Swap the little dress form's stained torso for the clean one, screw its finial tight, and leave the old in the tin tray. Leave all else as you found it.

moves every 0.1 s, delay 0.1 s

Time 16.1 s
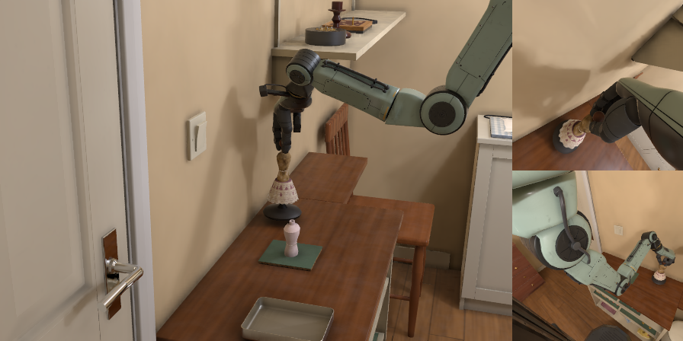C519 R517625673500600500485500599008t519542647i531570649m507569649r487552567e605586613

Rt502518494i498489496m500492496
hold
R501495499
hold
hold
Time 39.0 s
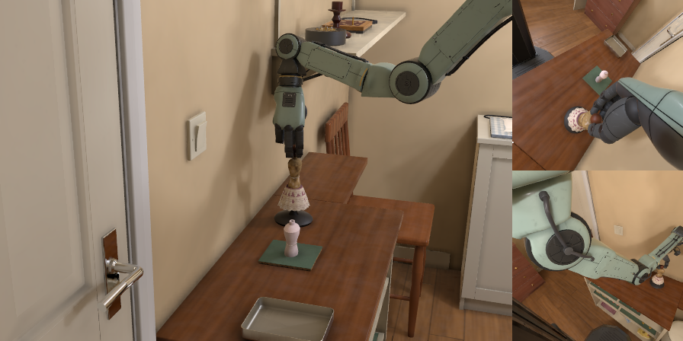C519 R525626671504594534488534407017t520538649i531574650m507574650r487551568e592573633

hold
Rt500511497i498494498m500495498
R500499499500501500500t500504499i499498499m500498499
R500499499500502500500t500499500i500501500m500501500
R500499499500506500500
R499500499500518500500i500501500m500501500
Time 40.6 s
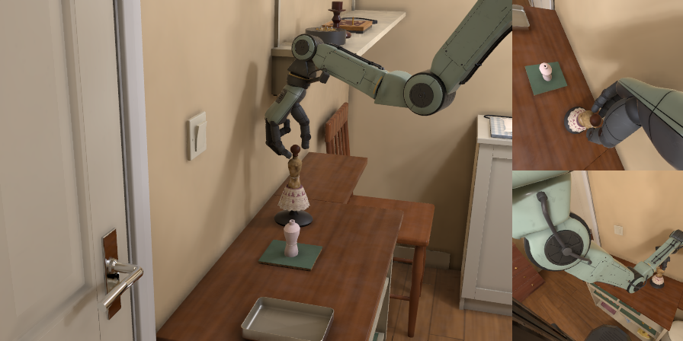C519 R524626671534594507408535481034t519529649i531582650m508583650r487548579e600579629

R500500502501536500500
R501501501501536500500
R501500502500536500500
R501500502500536500500
R501500501501535500500
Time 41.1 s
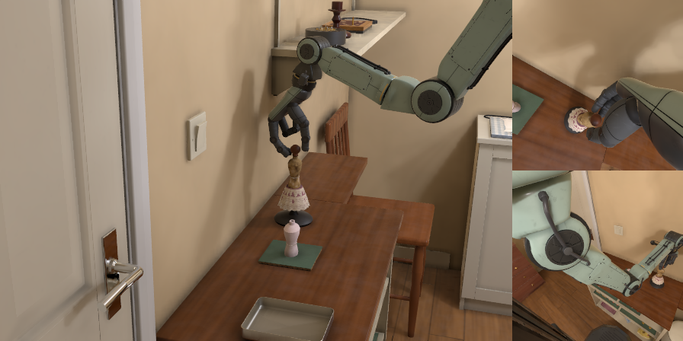C519 R525626672530594483417535544034t519530649i531582650m509583650r487548580e603582625

R501500501501536500500
R502499501500536500500
R502500501500536500500
R502500500500536500500
R502500500500535499500
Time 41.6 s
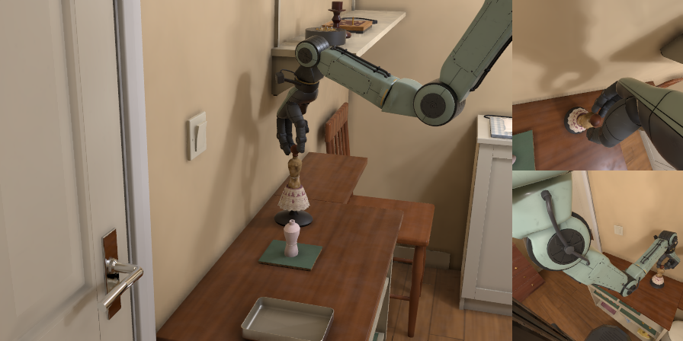C519 R525626672512594468465534587034t519530649i531582650m509583650r487548580e604583622

R502500500500533499500
R501500500500521499500
hold
hold
hold
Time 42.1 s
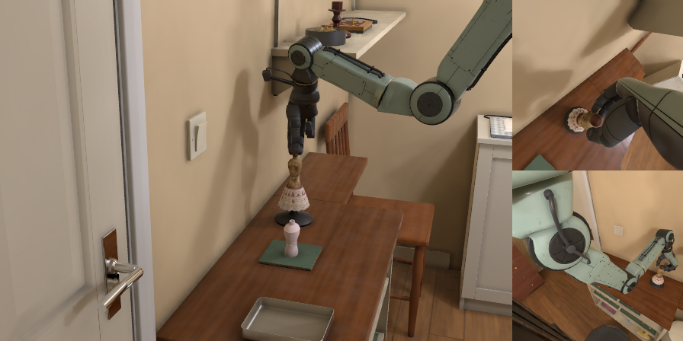C519 R525626672497594466508534594034t519530649i531582650m509583650r487548580e601582622

Rt500504500i500497500m500496500
Rt500508500i500493500m500493500
Rt500510500i500490500m500490500
Rt500505500i500495500m500494500
Rt500501500i500499500m500499500
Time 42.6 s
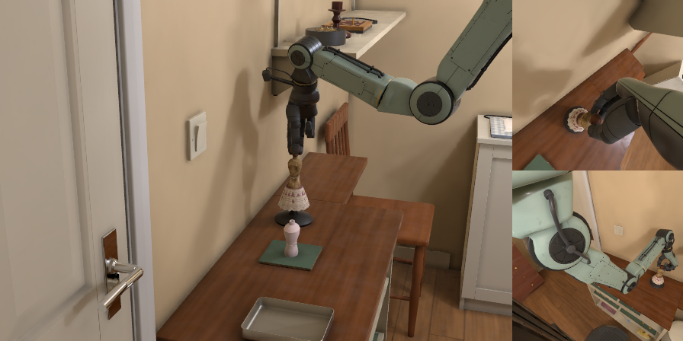C519 R525626672498594466508534594020t519536649i531575650m509575651r487548580e601582622

Rt501506498i499498499m499497498r500500499
Rt501513496i499495498m499494497r500500496
Rt501516495i499493498m499492497
R499500500500492501500i499493498m500493497r500500496
R498500501500477501500t501515496i499492498m500493497r500500497
R498499501500466500500r500500497
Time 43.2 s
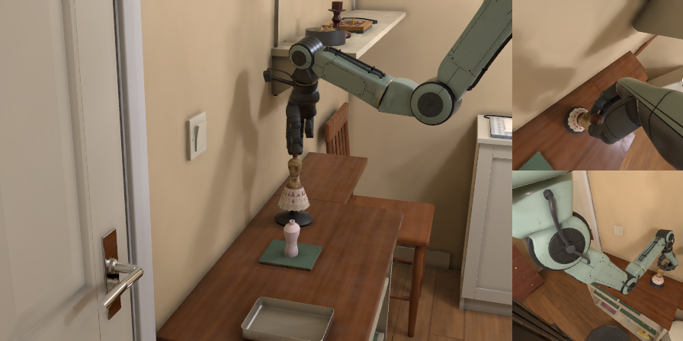C519 R525626671501594465498535594017t519538648i531575650m508574650r487548575e602582622

R498499500501463500500r500500497
R497500499500463501500i498493498r500501497
R498500499500464501500
R498499499500464500500r500501497
R498499499500463500500
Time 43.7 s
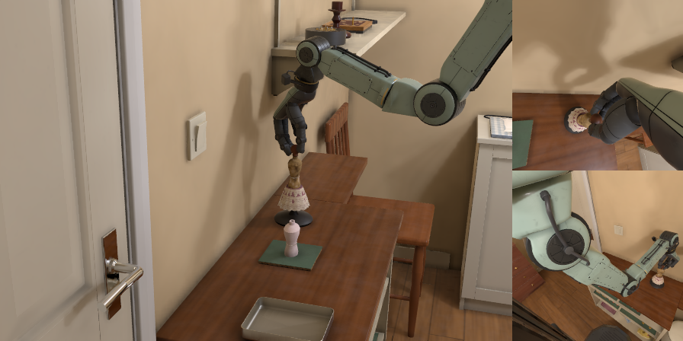C519 R525626672523594474438534571017t519538649i531574650m508574650r487549571e604583623

R498500498500464501500
R499499498500464501500r500502499
R499499498500463500500
R499500498499464500500
R499500498499464500500
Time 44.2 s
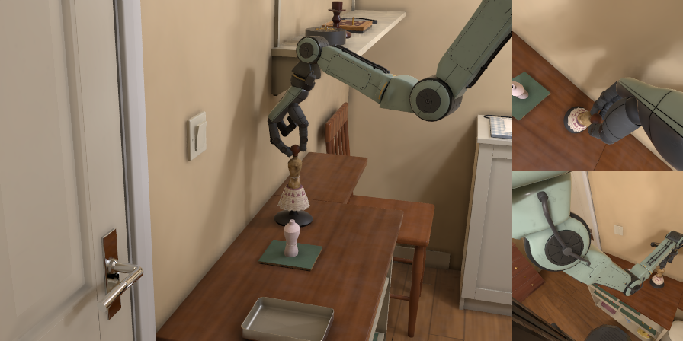C519 R525626671534594496407535514018t519538649i531574650m508574650r487551568e603581627

R500499498500463500500
R500500497500464500500
R500500497499464500500
R501499498499464500500
R501500498500463500500
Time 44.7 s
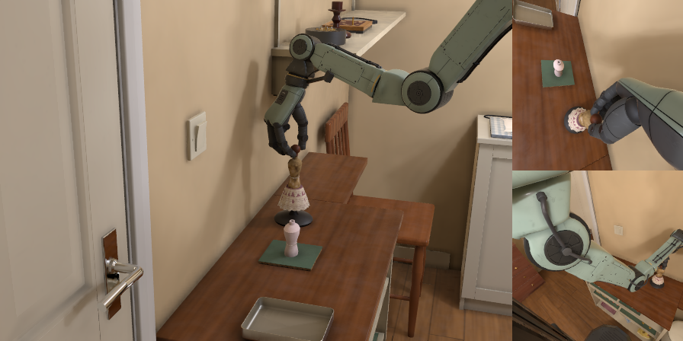C519 R525626671529594518420534450017t519537649i531574650m508574650r487552568e598578631

R501500497500463500500
R502499498499464500500
R502500498499464499500
R502500498500464499500
R502499499500472500500
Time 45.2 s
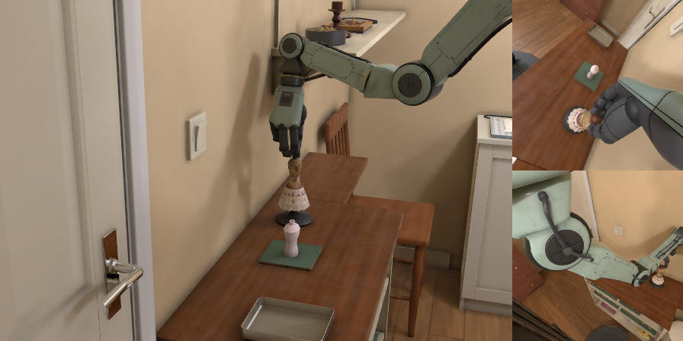C519 R524626671510594533471534410017t520538649i531574650m508574650r487552568e593574633

R501499499500487500500
R500500499500497499500
hold
hold
Rt500507498i499496499m500497499
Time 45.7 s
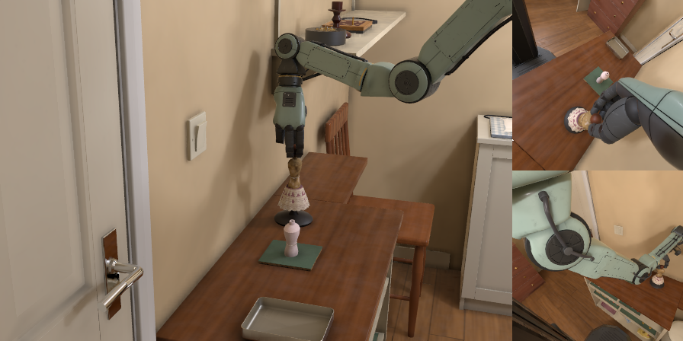C519 R525626671504594534489534407017t520538649i531575650m508574650r487552568e591572633

R500499499500501500500t501500500i500499500m500499500
R500499499500502500500t500499500i500501500m500501500
R500500500500506500500
R499500500500518500500t500500499i500501500m500501500
R499500500500530500500i500502500m500501500
R499500501500535500500t500496500i500505500m500505500r500500501
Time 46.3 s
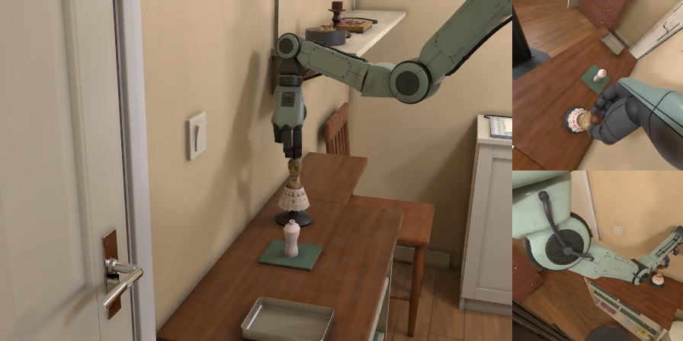C519 R524626671509594533476534409022t519535649i531576650m508576650r487552568e592573633

R498500502500536501500t501494500i500506500m500507500r500498505
R498500502500536501500r500499506
R499500501500536500500t500498500r500499507
R499499502501536500500r500499506
R499500502501536501500r500498505
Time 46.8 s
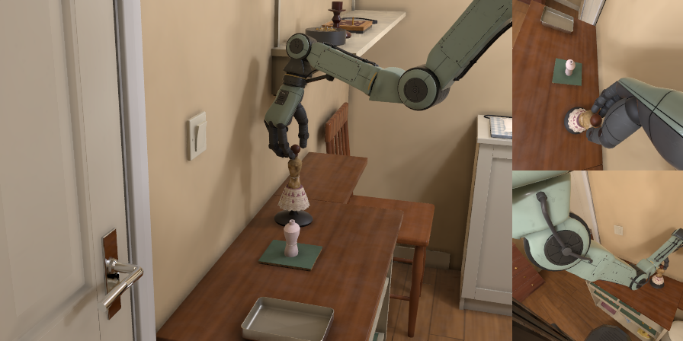C519 R524626671528594520424534445034t520529648i531582650m508582650r487550574e597577632

R500500502500536501500
R500500502500536500500
R500500502500536500500
R500500502500535500500
R501500502501535500500
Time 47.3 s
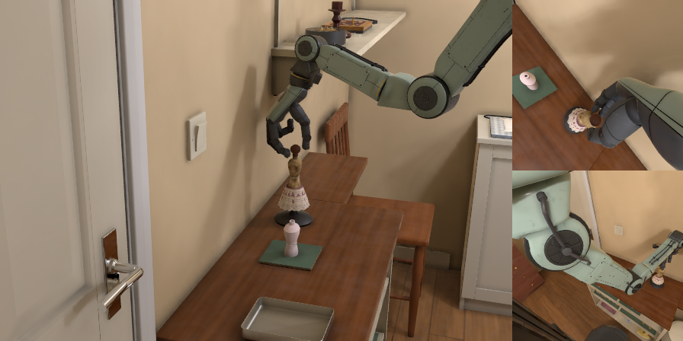C519 R524626672534594497406534507034t520529649i531582650m508583650r487548579e602581628

R501500502501536500500
R501500501500536500500
R501500501500536500500
R501500501500536500500
R502500501500536500500
